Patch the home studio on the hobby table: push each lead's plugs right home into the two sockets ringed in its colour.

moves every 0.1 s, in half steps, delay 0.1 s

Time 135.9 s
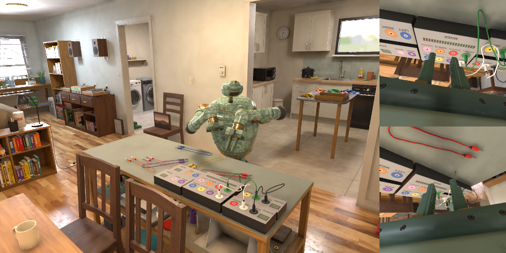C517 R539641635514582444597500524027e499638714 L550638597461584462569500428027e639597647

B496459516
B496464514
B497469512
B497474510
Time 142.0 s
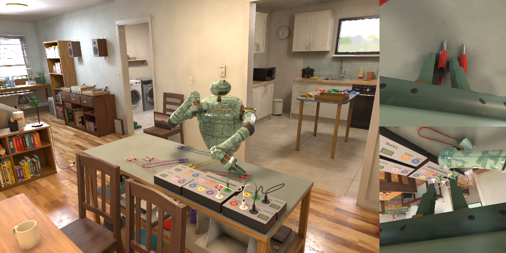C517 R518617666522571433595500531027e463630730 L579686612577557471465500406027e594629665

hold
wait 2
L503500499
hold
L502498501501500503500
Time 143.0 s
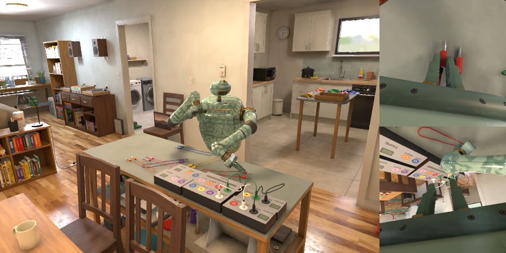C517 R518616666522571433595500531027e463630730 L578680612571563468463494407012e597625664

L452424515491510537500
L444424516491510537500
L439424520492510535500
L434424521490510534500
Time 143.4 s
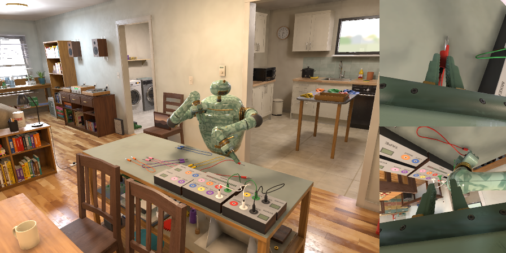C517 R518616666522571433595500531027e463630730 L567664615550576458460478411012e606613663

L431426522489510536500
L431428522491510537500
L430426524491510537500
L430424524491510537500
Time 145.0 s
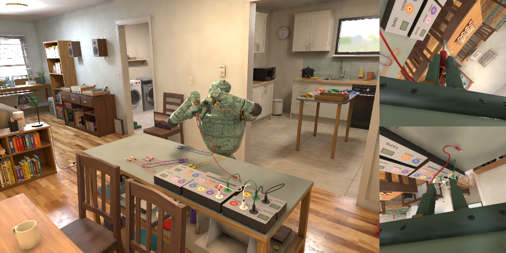C517 R518617666521571433595500530041e463629730 L512596633449558436494423436012e605596667

R517546514509522501537 L481404507489510536500
R527568520512526500500 L491402503489510536500
R533580523512528500500e510508495 L497404501491510532500
R534584524513528501500e515508491 L497408501492508528500
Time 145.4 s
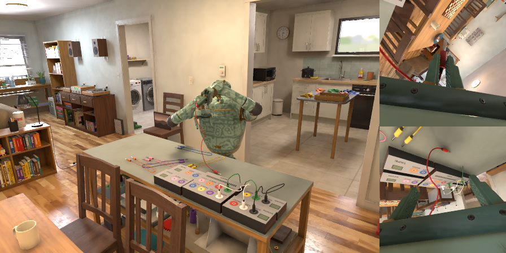C517 R522628669509575435599499513093e463629730 L508575634432537437510419442012e606595668

R533582526513528501500e519500489 L496418502492506523500
R530572524512528500500 L498430503494506520500
R518546516510522499500 L499444502495504516500
R511524509507514500500 L499458502495502511500
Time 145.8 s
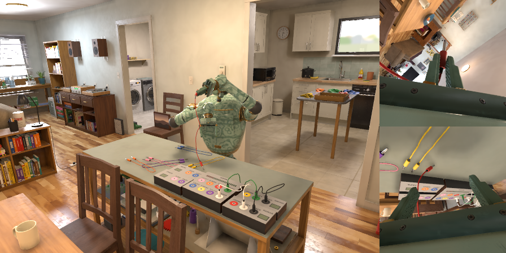C517 R528645674495580441600500492093e467629728 L508558635424522439521419445012e605592668

R504508505504506500500 L499472502497502508500
L501482503
L501490503
hold
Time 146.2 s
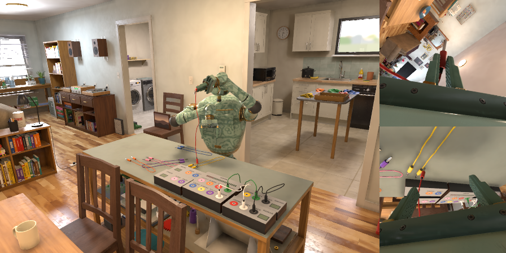C517 R529647674492582443599500487093e468627727 L508553634422518440524419446012e604591669

hold
hold
hold
hold
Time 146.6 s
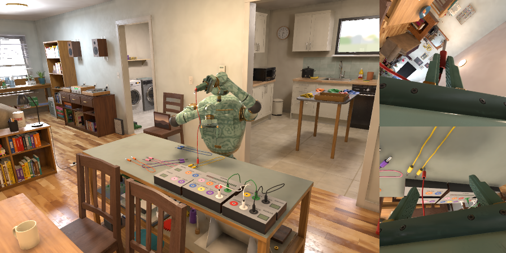C517 R529647674493582443599500488093e468627727 L508553635422518440524419446012e604591669

hold
hold
hold
hold
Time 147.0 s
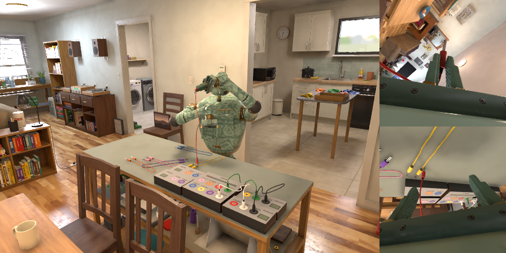C517 R529647674493582443599500488093e468627727 L508553635422518440524419446012e604591669

hold
hold
hold
R492508495490500501460
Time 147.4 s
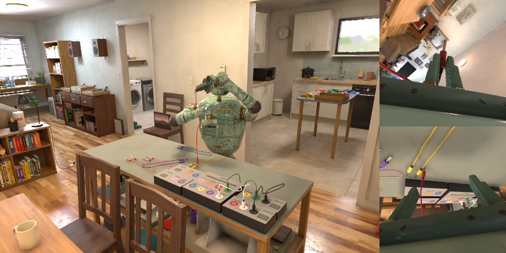C517 R529647674493582443599500488093e468627727 L508553635422518439524419446012e604591669

R481520485482500502460
R467538474476500504460
R457550463475500505481
R454554461476502504500
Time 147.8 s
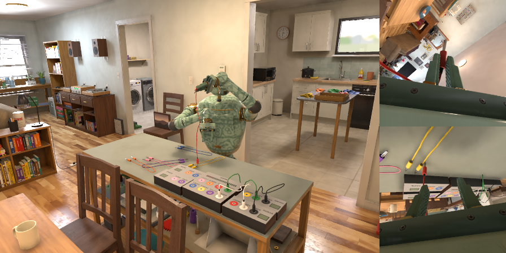C517 R524653670491573433599501488042e466636730 L508553635422518440524419446012e604591669

R453554458476502504500
R454554456478500505500
R456554455481500504500
R458552451482500502500
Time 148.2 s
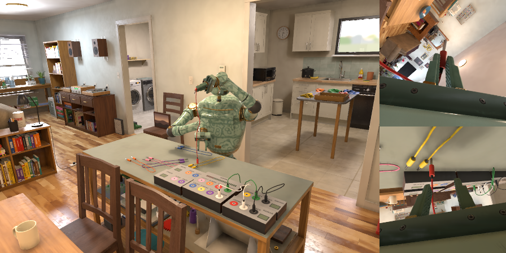C517 R514665660489561422599502487042e461651738 L508553635422518440524419446012e604591669

R462550449484500502500
R468544451490500501500
R477536454e498498499
R485522464
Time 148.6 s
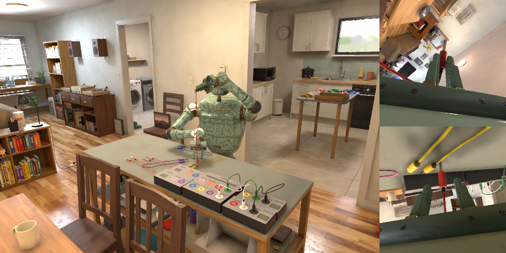C517 R506676650488554417599502487042e459657743 L508553635422518439524419446012e604591669

R494510477
R499502490
hold
R500498500
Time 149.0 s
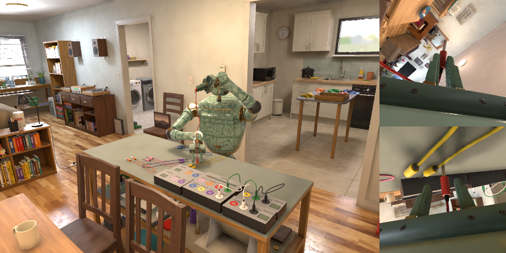C517 R504678645488554417599502487042e459656742 L508553635422518440524419446012e604591669

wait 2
R505498503509498494500
R509498504516498489460
R508498503513498492460
R503500502505500496463
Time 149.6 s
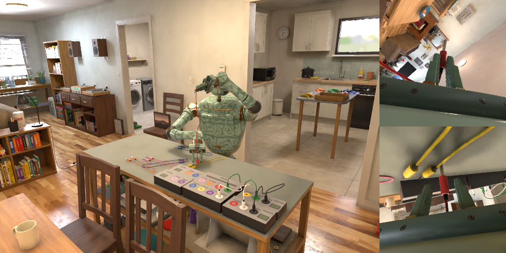C517 R505678645491559420599499488037e459654741 L508553635422518439524419446012e604591669

hold
hold
hold
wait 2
R499496502502498501500 L503500499502500501500
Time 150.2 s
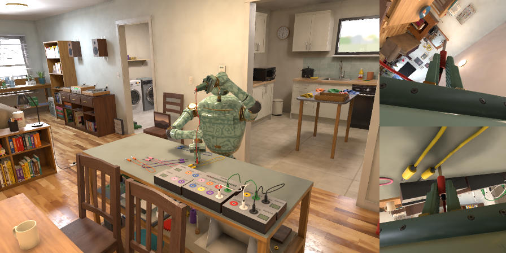C517 R505678646492561421599497488013e459654741 L508553635422518439524419446012e604591669

R495480504504498500500 L517512492506496502500
R490458508504498500500 L536528485511492502500
R479436515506496502500 L554550480521486501500
R461424523509494501500 L566570476528482501500
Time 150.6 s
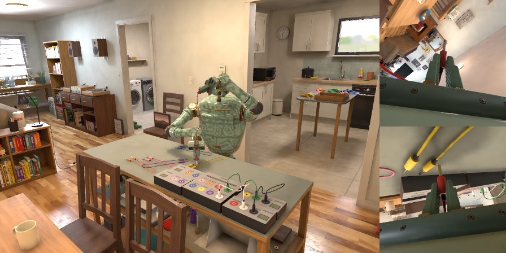C517 R504673647493563423599498489013e458651740 L513557632425520437527423442012e607593668

R450424530512494500500e455442518 L567578477529480502500
R443426532511494502500 L566582479531480501500
R439428535509494501500 L564584482531480501500
R438434536510494499500 L560584484531480501500
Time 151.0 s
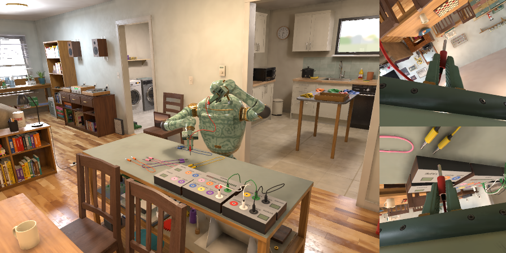C517 R493656653496569427600499494013e449640744 L527575627434534433538437432012e619599666

R434436536511494502500 L559582486531478501500
R434436536511494502500 L555582488531478501500
R433438538512494500500 L554580490532480502500
R432442539512494500500 L553580491532480502500
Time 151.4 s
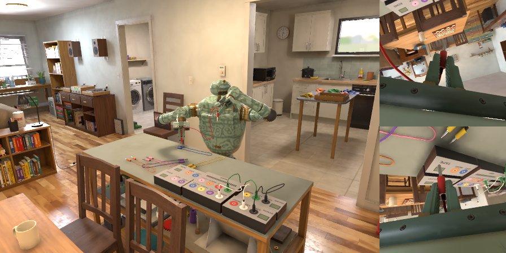C517 R478643661499574433600500498013e441630752 L540593624444548432550454426012e630605666

R432444539512494500500 L549578494529480502500
R436448537511492502500 L547576494529480502500
R451460528511492502500 L545572496531478501500e532510509
R469476518511496502500 L543568497531478501500
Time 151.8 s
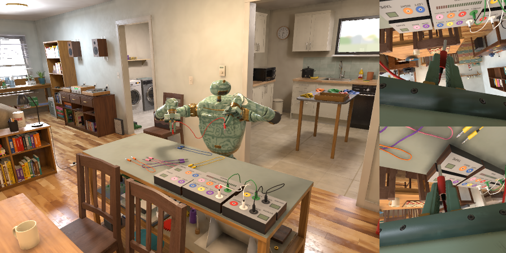C517 R464631669502579439600500504013e436622760 L550610622453562437562473426012e638610667

R486490510506498502500 L539562499529480502500
L536560500529480502500
R502498501 L531550501531480501500
L522538502528480501500
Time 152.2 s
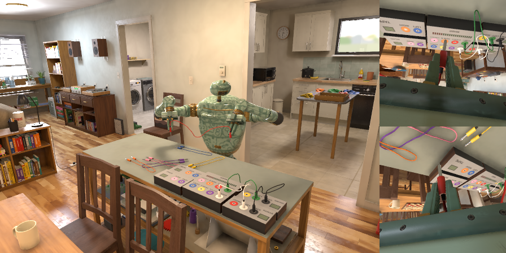C517 R461629671503582443600500505013e435619761 L558624621461575446573490433012e643612669

L515524503521484501500
L508510503513490501500
L503502502507496500500
hold
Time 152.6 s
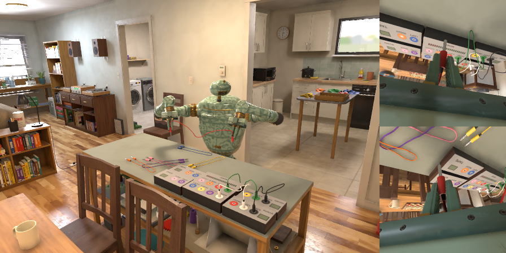C517 R461629670503582442600500505013e435619761 L561629622465582454580500440012e643612669

L499498502
hold
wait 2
B501501500
B502506498
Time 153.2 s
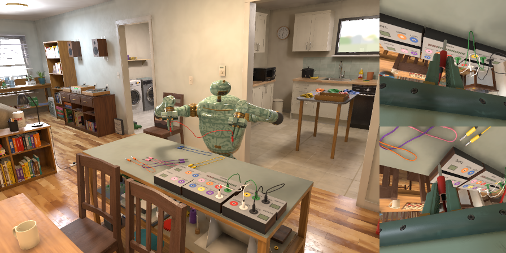C517 R462629670503582442600500505013e435619761 L561629622466582454580500440012e643612669

B504512496
B506518494
B509524493
B511530491
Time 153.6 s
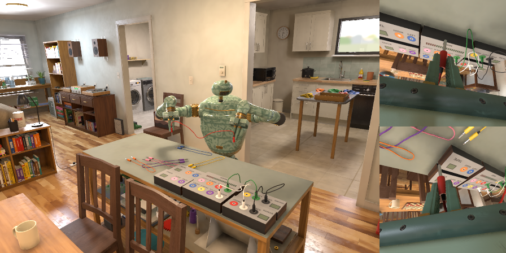C517 R464629667502582442600500504013e438619759 L563629617465582454579500439012e645612664

B513535489
B515540487
B516544485
B518548484
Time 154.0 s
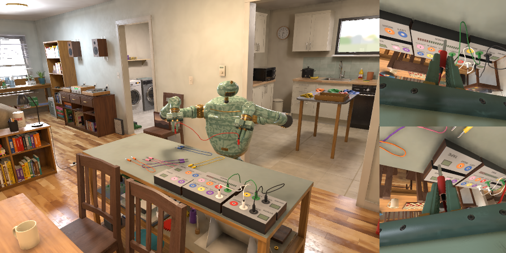C517 R471629659500582442600500500013e448619751 L568629605463582456577500436012e651612650

B519552484
B520554483
B521556482
B522558481
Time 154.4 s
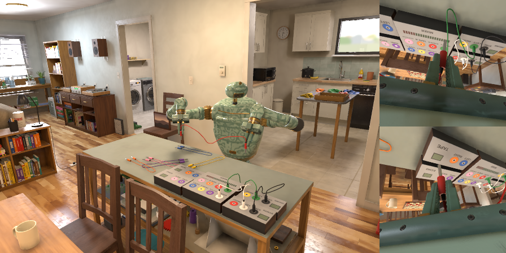C517 R481629646497582442600500495013e462619740 L575629587461582458573500432012e660612629

B522559481
B522558482
B522558482
B521556482
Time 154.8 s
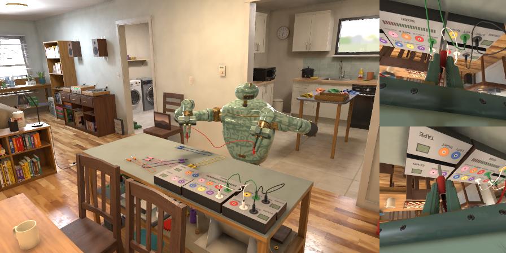C517 R491629631494582443599500490013e477619726 L581629567459582460569500428012e668612604

B520554482
B519551484
B518548485
B517545486
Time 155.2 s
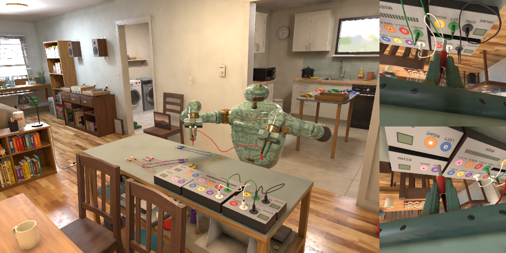C517 R499629617491582443599500484013e490619712 L586629548457582462566500425012e675612580

B515540487
B513535488
B510530490
B508524493
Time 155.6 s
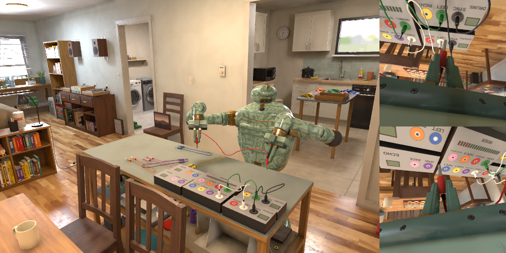C517 R504629606489582444598500481013e500619701 L589629535455582464563500422012e679612562

B507518495
B505512496
B502506498
hold
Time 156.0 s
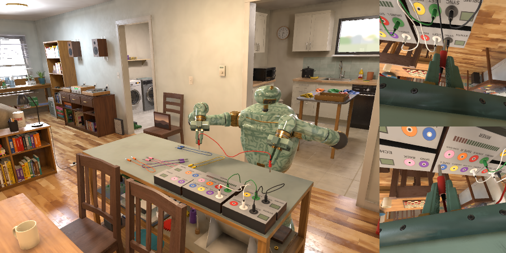C517 R506629602488582444598500479013e504619696 L590629529455582465561500421012e681612554

hold
hold
R500500500
hold
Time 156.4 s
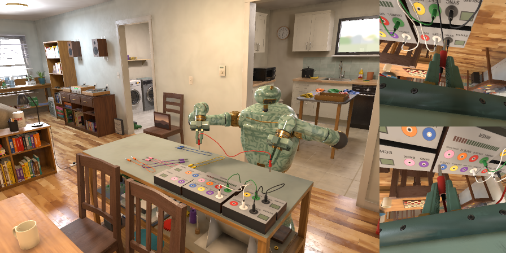C517 R507629602488582444598500479013e504619696 L590629529455582464561500421012e681612554

hold
hold
hold
hold
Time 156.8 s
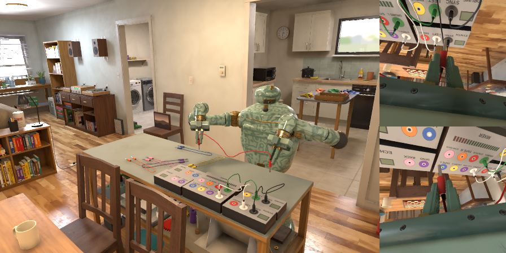C517 R506629602488582444598500479013e504619696 L590629529455582464561500421012e681612554

R512496482500502500500 L481498492500502500500
R524496459500506500500 L457496482500506500500
R538496434500508500500 L432496468500508500500
R549494417500508500500 L415496459499508502500
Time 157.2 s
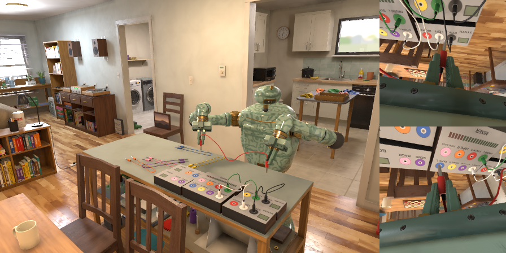C517 R510629596486582444597500476013e506618691 L584628526454582466559500419012e676612553

R553494408500506500500 L407496456497508501500
R554496406500506500500 L406500458497508501500
R553496408498506499500 L408512462497508501500
R554498409498508499500 L415528469498510503500
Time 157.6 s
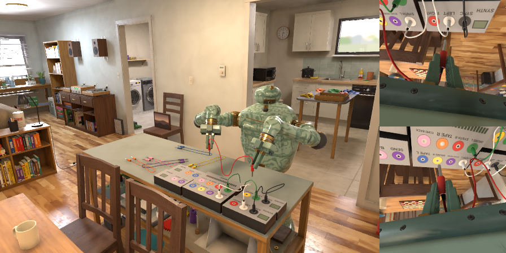C517 R521628576484583446596500472013e514614672 L563629517452583470554500416012e655611554

R553506408500510500500 L435556486498510503500
R548518412500510500500 L456582502499510502500
R527550439500508500500 L467594507
R506584466497508501500 L467592510499504502500
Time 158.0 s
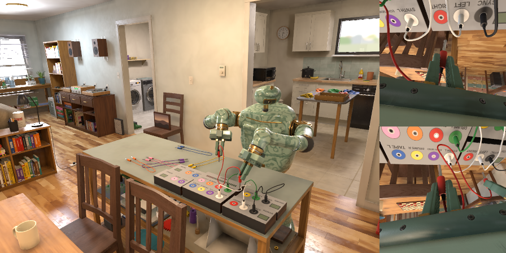C517 R531631557481583448594500465013e529611654 L550643515450582473548501412012e641617558

R493602481 L473570509
R493598486500502500500 L484546506
R498574489 L495520504
R500548493
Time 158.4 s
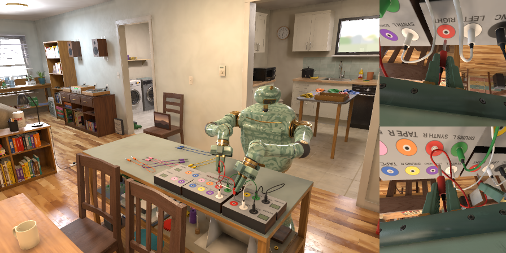C517 R530652552479583448593500462013e531622651 L545657516449582473547500412012e638625559

R499522497 L502498501
hold
hold
hold
R497510505 L500506504
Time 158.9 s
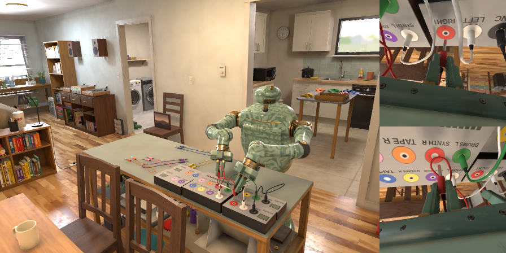C517 R530657551479583448593500462013e532626651 L545657516449582473547500412012e638626559

R491520506 L498514503499500497500
R492520505 L498516503
R498516503 L499510502
R501512503 L502508501
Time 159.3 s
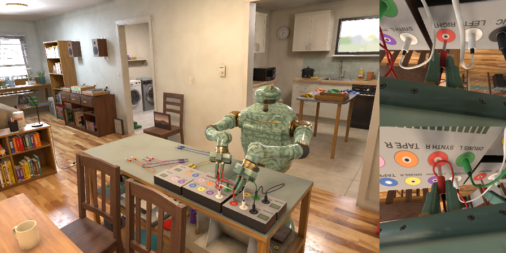C517 R528660552479583448593500462013e531628652 L545660516450582473547500412012e638627560

R501510503 L502508501e504498498
R502512501 L501510503
R502514501 L501510503
L502508501
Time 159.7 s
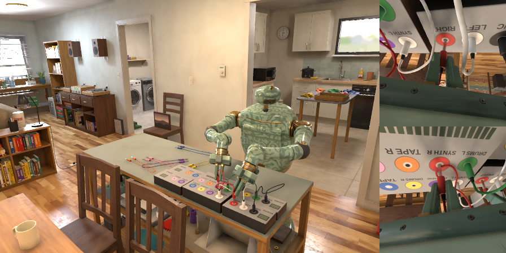C517 R528663552479583448593500462013e531629652 L545662516450582473547500412012e638627560

R501504503501500498500
hold
hold
hold
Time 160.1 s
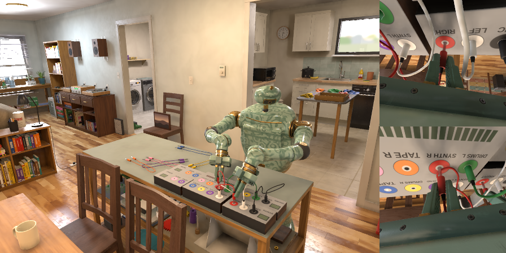C517 R528665552479583448593499462013e531630652 L545663516450582473547500412012e638628560

hold
R502508501 L501510503
R500520500 L499520502
R500526500 L497526501
R499528497 L497530501
